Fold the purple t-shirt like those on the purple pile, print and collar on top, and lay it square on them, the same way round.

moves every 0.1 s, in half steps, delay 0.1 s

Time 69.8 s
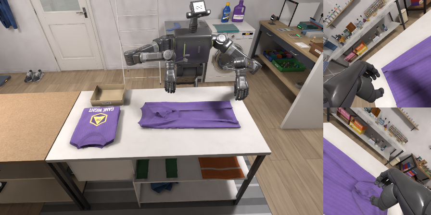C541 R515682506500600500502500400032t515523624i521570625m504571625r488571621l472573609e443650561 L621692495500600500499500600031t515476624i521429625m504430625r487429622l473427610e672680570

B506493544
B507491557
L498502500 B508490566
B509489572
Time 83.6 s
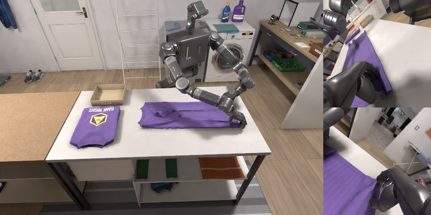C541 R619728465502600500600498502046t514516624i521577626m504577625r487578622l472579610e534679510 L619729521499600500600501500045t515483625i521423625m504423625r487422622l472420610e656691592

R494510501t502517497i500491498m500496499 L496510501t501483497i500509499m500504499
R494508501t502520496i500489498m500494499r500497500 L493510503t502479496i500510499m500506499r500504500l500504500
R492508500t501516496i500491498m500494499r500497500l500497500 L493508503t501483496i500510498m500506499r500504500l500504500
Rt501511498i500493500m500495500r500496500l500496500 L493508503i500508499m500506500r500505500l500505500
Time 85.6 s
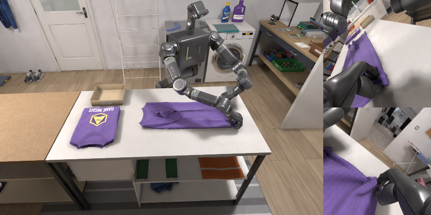C541 R615729465502600500600498502004t517542621i521561625m504561624r487557622l472560610e529681509 L615729521498600500600502500005t516460622i521441624m505439624r487441622l472440610e655692591

Rt500510496i499490497 L493510503i499508498l501501500
hold
Rm501496499 Lt501488496
Rr500499500l501499500 Lm500504499
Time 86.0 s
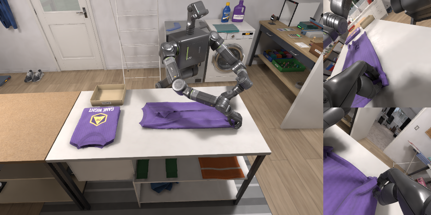C541 R615729465502600500600498502004t517542621i521561625m504560624r487556622l472559610e528681509 L614729521498600500600502500005t516460622i521441624m504440624r487443622l473441610e655693591

Lr500501500l500501500
Rm500496499 Li500508497r500502500
Lm500504499
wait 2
Ri500489497 Lt501487495
R494508501 L496508501
R490500500500500500500t500511496 L491502502500500498500
R484492501m500495499r500499500l500499500 L486492501501500496500e505488495
R482484501500500498500 L481484503501500494500
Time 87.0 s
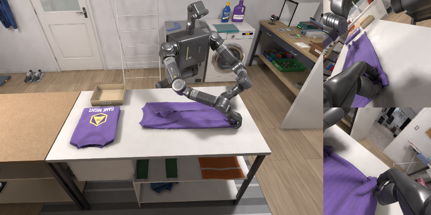C541 R614729465502600500600498502003t517542622i522560625m504560625r487556622l473558610e528681509 L614729521498600500600502500004t516460622i521441624m504441625r487444622l473442610e655693591

R481476503501500496500t500512495i499489496m500495498e470490488 L479476502l500501500
R477470502501500496500t500513495m500495498r500499500l500499500 L477470502499500496500i499509497
R475466501499500496500 L475468501499500494500
R473464501499500494500 L471466501500500492500t501487495
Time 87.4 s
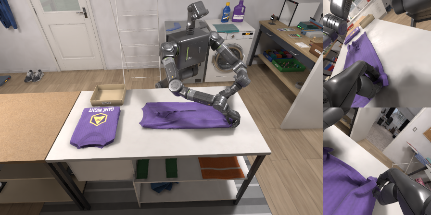C541 R610724465504600500600496502003t517541622i522559625m504559625r487555622l473557610e521681507 L610724521502600500600498500003t516460622i521442624m504441624r487444622l473443610e655690590

R469464502501500494500 L467464502m500504498r501501499
R467462500501500494500 L465462502501500494500
R465462502501500494500 L465462502501500494500m500504499
R463460501501500494500 L463460501500500492500r500501500
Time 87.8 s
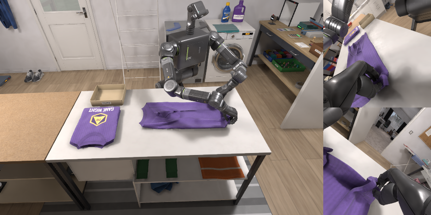C541 R605716465508600500600492502003t517541622i522559625m504559625r487554622l473556610e513680505 L604717521506600500600494500003t516460622i520442624m504441624r488444622l473443610e654688586

R461460503501500494500 L461460501499500494500
R461462503500500492500 L459460500499500494500t501486495
R459462502500500492500 L459462502499500494500l500501500e492462468
R459462500501500492500 L459462502501500494500r500501500e496452467
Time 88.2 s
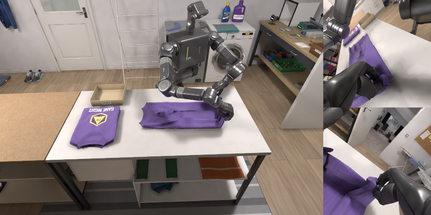C541 R596707465514599500599486501003t517541622i522559625m504559625r487554622l473556610e502680505 L595707521512599500599488500003t516460622i520442624m504442625r488445622l473443610e651682579

R459460500501500492500 L459462502501500494500i500510497m500504498e490454468
R459464500501500494500 L457464502501500494500
R459466502499500494500 L459466502499500494500r500502500
R461470503499500494500 L461468503499500496500t501485494
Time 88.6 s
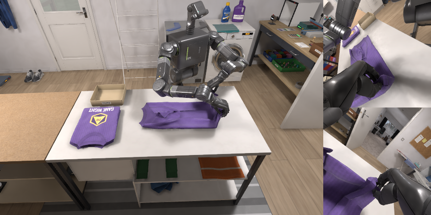C541 R588699465519598500598481501003t517541622i522559625m504559625r487554622l473556610e493678505 L587699521517599501599483500003t516460623i520442625m504442624r488445622l473444610e647675573

R461470503501500494500 L463470501499500496500e485462473
R465472502501500494500 L467474502l500501500e490452476
R467476502501498494500 L469476500501500496500
R473478503499498494500 L473478503
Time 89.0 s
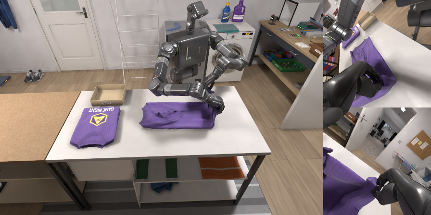C541 R580693465523597500597477501003t517541622i522559625m504559625r487554622l473556610e487677506 L580693521520598500598480500003t516460623i520442625m504442624r487446622l473444610e644668568

R477484502501500496500 L477484504500500498500
R487490502 L489492504
hold
L502500502
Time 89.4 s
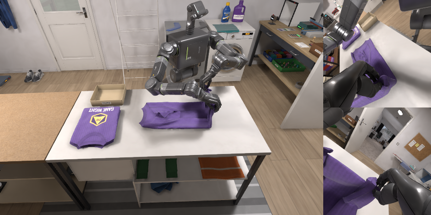C541 R576690465526597501597474501003t517542622i522559625m504559625r487554622l473556610e484677507 L576690521521598501598479500003t516460623i520442625m504442624r487446622l473445610e642666566

hold
hold
hold
hold
B499498500
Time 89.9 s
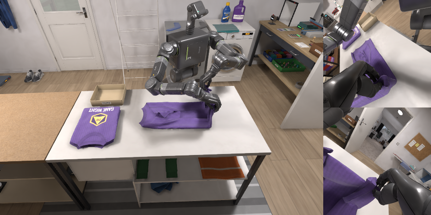C541 R576690465526597501597474501003t517542622i522559625m504559625r487554622l473556610e484677506 L576690521521598501598479500003t516460623i520442625m504442624r487446622l473445610e642666566

B495492500
B490483500
B484472500
B478463500
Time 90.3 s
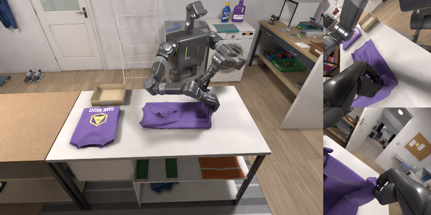C541 R572690465525597501597475501003t517542622i522559625m504559625r487554622l473556610e480677507 L572690521520598501598480500003t516460623i520442625m504442624r487446622l473445610e638666566

L492502500 B473455500
B470449500
B468444500
B466441501
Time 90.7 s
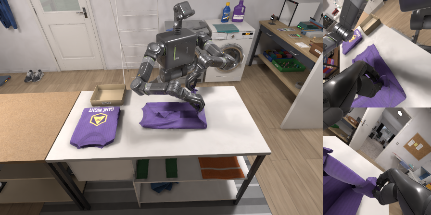C541 R548690465526597501597474501003t517542622i522559625m504559625r487554622l473556610e459677507 L548690522521598500598479500003t516460623i520442625m504442624r487446622l473445610e618666566

R500502502 B466440501
B466440500
B467443500
B469447500
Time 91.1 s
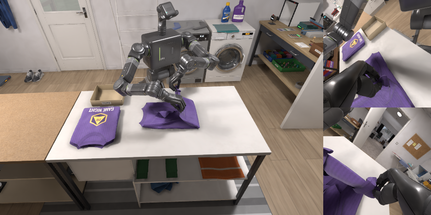C541 R520690465526597501597474502003t517542622i522559625m504559625r487554622l473556610e431677507 L519690521521598501598479500003t516460623i520442625m504442624r487446622l473445610e589666567

B472454500
B477461500
B482470500
B488479500
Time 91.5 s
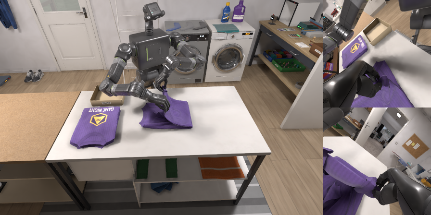C541 R498690466526597501597474502003t517542622i522559625m504559625r487554622l473556610e408677507 L498690522521598500598479500003t516460623i520442625m504442624r487446622l473445610e567666567

B494489500
hold
hold
hold
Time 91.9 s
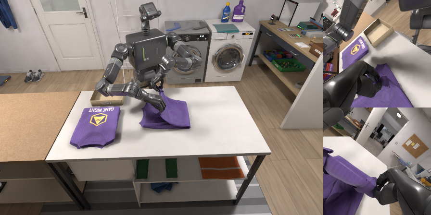C541 R494690466526597501597474502003t517542622i522559625m504559625r487554622l473556610e402677507 L493690522521598501598479500003t516460623i520442625m504442624r487446622l473445610e560666567

hold
hold
hold
hold
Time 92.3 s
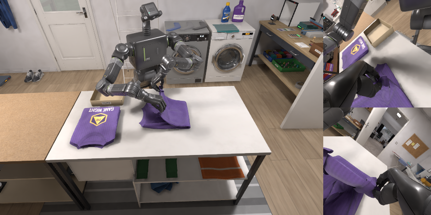C541 R494690465526597501597474502003t517542622i522559625m504559625r487554622l473556610e401677507 L493690522521598501598479500003t516460623i520442625m504442624r487446622l473445610e560666567

hold
hold
hold
hold
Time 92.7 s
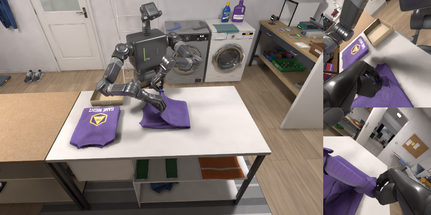C541 R494690466526597501597474502003t517542622i522559625m504559625r487554622l473556610e402677507 L493690522521598501598479500003t516460623i520442625m504442624r487446622l473445610e560666567

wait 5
R497508504500500498500 L497508504500500498500
R493516503499500496500 L493516503499500494500
R487522504499500494500 L487524504500500492500
R487526504499500494500 L485526503500498492500
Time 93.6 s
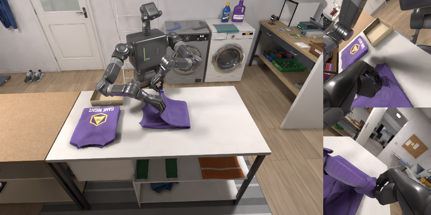C541 R493692466527596500596473502003t517542622i522559625m504559625r487554622l473556610e399679508 L492692522523597500597477500003t516460623i520442625m504442624r487446622l473445610e558666566

R485530503501500494500 L485530503500498490500
R485532503500500492500 L485532503498500489500
R483536503500500492500 L485534503498500489500i500510497
R483538503500500492500 L483536503500500490500
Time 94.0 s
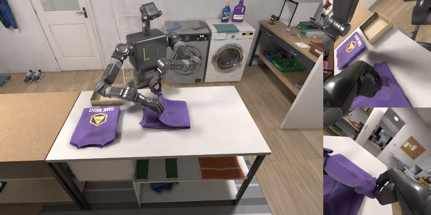C541 R490697466532595501595468502003t517542622i522559625m504559625r487554622l473556610e397682511 L490697522529596500596471501003t516460623i520442625m504442624r487446622l473445610e556667565

R483538503500500492500 L481540505500498488500m501504499e480488486
R483540503500500492500 L481540505500500488500e484476487
R483542503500500492500 L483540503500500490500t501484494i499510496m500505499e487468485
R485540503501500492500 L483540503500500490500e484470487
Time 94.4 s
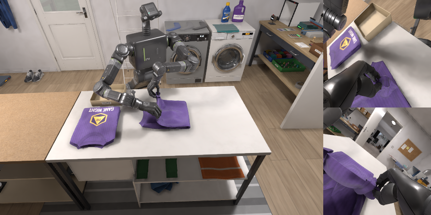C541 R487704466537593500593463502003t517542622i522559625m504559625r487554622l473556610e393686515 L486705522537593501593463501003t516460623i521443625m504442625r487446622l473445610e552666563

R485540503501500492500 L486542501500500490500r500502499l500501500e482474486
R485538503500500492500 L485538503500500492500i500511496e478486488
R485540505499500494500 L485538503500500492500t502483493e476496489
R487536504499500494500 L487536504500500492500e477508494
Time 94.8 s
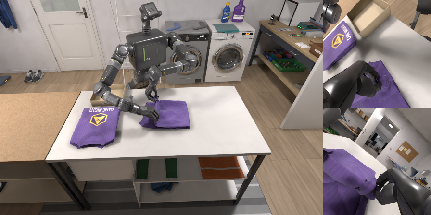C541 R484712466543591501591457502003t517542622i522559625m504559625r487554622l473556610e390690519 L483712522544590501590456501003t516461623i521443625m504443625r487447622l473446610e549662561

R489534502 L487534502499500494500e477508494
R491532502501500496500 L491532502499500494500
R493524503501500496500 L491526502499500496500
R493522503 L493522503499500496500
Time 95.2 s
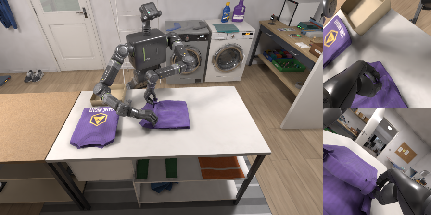C541 R481720466546589501589454501003t517542622i522559625m504559625r487554622l473556610e389694522 L481720522549587501587451501002t516461623i521443625m504443625r487447622l473446610e544665559

R497512504 L496514501
hold
Lm501505498
hold
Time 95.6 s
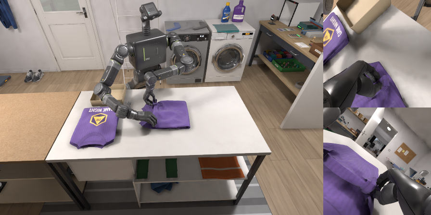C541 R481722466547588501588453501003t517542622i522560625m504559625r487554622l473556610e389695523 L480722522550587500587450501002t516461623i521443625m504443625r487447622l473446610e543665559

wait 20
R500502502 Lt501484494i499510497m500504498
Rt500511496i499489497 Lt501485494i499509497
Rt500509497i499491497 L500502502500500502500t500489497i499507498m500503499r500499500l500499500
R500502502500500502500t500508497i499491497m501496498 Lt499498499i500501499m500499500r500495500l500495500
R500502502499500504500t500504499i499494498m500497499r500501500l500501500 L499504504501500504500t499505501i500497500m500496501r500493500
R500502502499500506500t499497501i500498499m500500499r500505500l500505500 L499504504501500506500i500498500m500498500l500494500
R500502502499500506500t499490502i500503500m500504500r500509500l499508500 L500502502499500506500t499508501i500494500m500495500r500494500l500494500
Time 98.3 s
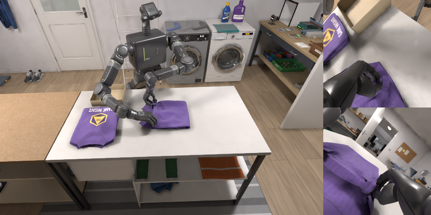C541 R480722466546589501589454501003t516541622i521559626m504559625r487554622l473556610e389694522 L480722522549587501587451501006t516462624i521442625m504441625r487443622l473442610e543666560

R498502502499500506500i500502500m500502500r500506500l500506500 L498500502499500508500t499504500i500498500m500498500r500498500
R496500501499500508500t499489501i500507500m500506500r500507500l500507500 L498500502498500510500t500506500i500495500m500495500r500495500l500494500
R494498501500500510500t499496500i500503500m500502500r500502500l500503500 L495502503500500510500t500502500i500499500m500498500r500498500l500497500
R491498502500500512500t500495500i500505500m500505500r500506500l500506500 L491500502499500514500t500505500i500495500m500495500r500495500l500495500
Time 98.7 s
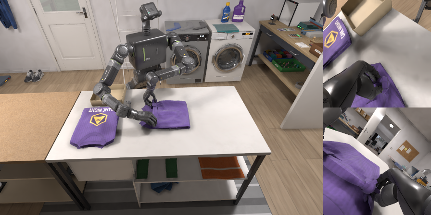C541 R480723466541591500591459502017t515531624i521562625m504562625r487562621l472564610e389693522 L479722522544590500590456502017t515469624i521438625m504437625r487437622l473435610e545667560

R487498504499500514500t500499500i500502500m500502500r500503500l500503500 L486498501501500518500t500502500i500498500m500498500r500498500l500498500
R485498503499500518500t500496500i500504500m500505500r500505500l500505500 L486498501500500520500t500505500i500495500m500495500r500495500l500495500
R484496501499500518500t500498500i500502500m500502500r500502500l500502500 L485498503500500522500t500502500i500498500m500498500r500498500l500498500
R486494501499500518500t500496500i500504500m500504500r500504500l500504500 L487496502498500520500t500504500i500496500m500496500r500495500l500495500e517504507
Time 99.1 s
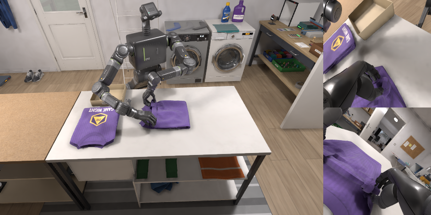C541 R477722466532595500595468502025t515527624i521567625m504567625r487568621l472570610e387690520 L476722522533594501594467501025t515473624i521433625m504433625r487433622l473431610e547670562

R492490500499500516500i500502500m500502500r500502500l500502500 L491492502499500518500t500502500i500498500m500498500r500498500l500498500e515494505
R493484503499500514500t500496500i500504500m500504500r500504500l500504500 L494484501499498516500t501504500i500496500m500496500r500496500l500496500e516486503
R496474501500500512500i500502500m500502500r500502500l500502500 L495476503499498516500t501502500i500498500m500498500r500498500l500498500e516484503
R495470503500500512500t500497500i500503500m500503500r500503500l500503500 L495470503500498512500t500503500i500497500m500497500r500497500l500497500e516486503
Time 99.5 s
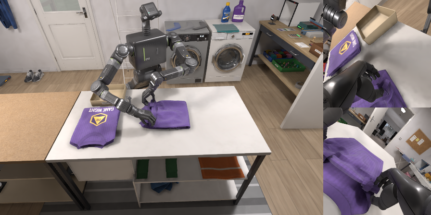C541 R474720466521598500598479502033t515523624i521571625m504571625r487571622l472573610e387686518 L473720522520598500598480502033t515477624i521429625m504429625r487429622l472427610e551671564

R498464502500500510500 L498466502500496512500t500502500e514488503
R502466502500500510500t500498500i500502500m500502500r500502500l500502500 L500466502500494512500t500503500i500498500m500498500r500498500l500498500
R506466503500500508500t500498500i500502500m500502500r500502500l500502500 L504466503498494510500i500498500m500498500r500498500l500498500
R511468504500500508500 L511468504498490510500t500502500
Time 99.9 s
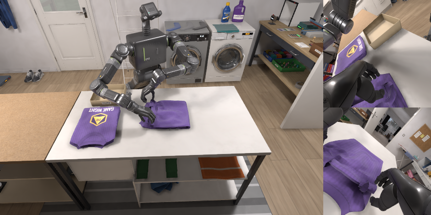C541 R473713466513599500599487502039t515520624i521574625m504574625r487574622l472576610e388682515 L472713522511599500599489504038t515480624i521426625m504426625r487426622l472424610e554669565

R516468501499500508500t500498500 L518468503498488510500i500498500l500498500
R524468502499500508500i500501500m500501500r500501500 L524472502500486508500t500501500m500499500r500499500
R528470501499500506500l500501500 L526472503500484508500t500501500
R528472501499500504500 L528474503499482506500
